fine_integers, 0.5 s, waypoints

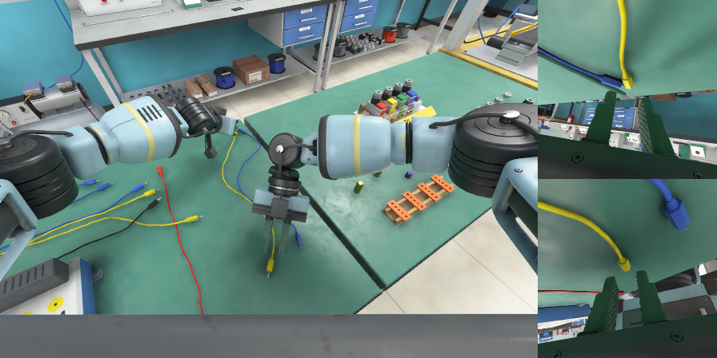R 351 -11 892, -71 16 -68, -21 -98 0, 22. L 756 124 895, 69 -25 -68, 34 94 0, 26. Base. Head 0 51. Camera 161 0 1363, 63 0 -78, 0 -100 0
35110,-1054,89154,-27878,3002,12095,2184,75577,12439,89503,3981,22876,-1717,2588,0,0,0,-13,8913

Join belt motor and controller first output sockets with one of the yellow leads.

34106,-690,87186,-27917,2882,12126,2184,76563,11607,87203,4291,22904,-1778,2588,4,1,0,-7,8913
